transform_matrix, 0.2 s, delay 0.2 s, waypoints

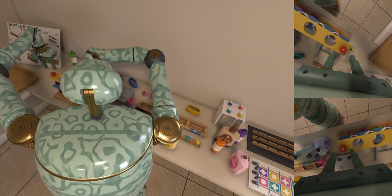R 414 68 234, 0 0 -100, 47 88 0, 43. L 586 386 236, 3 -4 -100, 18 98 -3, 44. Base. Camera -258 -113 902, 67 -9 -74, -5 -100 8
right matrix: -0.882 0.472 -0.002 0.414 0.472 0.882 0.001 0.068 0.002 0.000 -1.000 0.234; gripper: 0.043
left matrix: -0.983 0.180 0.034 0.586 0.178 0.983 -0.035 0.386 -0.039 -0.029 -0.999 0.236; gripper: 0.044
base: 0.000 0.000 0.000

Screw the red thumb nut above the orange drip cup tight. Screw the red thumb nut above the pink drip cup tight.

right matrix: -0.881 0.474 0.003 0.414 0.474 0.881 0.000 0.069 -0.003 0.002 -1.000 0.234
left matrix: -0.988 0.153 0.008 0.585 0.153 0.988 -0.002 0.385 -0.008 -0.001 -1.000 0.236
base: 0.000 0.000 0.001
